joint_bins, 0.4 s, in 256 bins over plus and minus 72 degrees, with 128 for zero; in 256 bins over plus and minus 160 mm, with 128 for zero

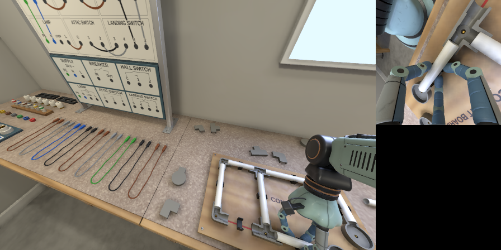R joints 14 -10 127 -2 80 -6, 188 -63 33, -50 5 -86, 85 -13 -50, 23, tips 0 -23 147, 15 10 145, -15 10 145. Torso joints 79. Base. Camera 87 224 483, 75 12 -65, 16 -99 0

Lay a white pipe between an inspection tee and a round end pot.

128 121 126 128 128 127 60 128 125 128 132 129 129 124 130 129 128 128 128 128
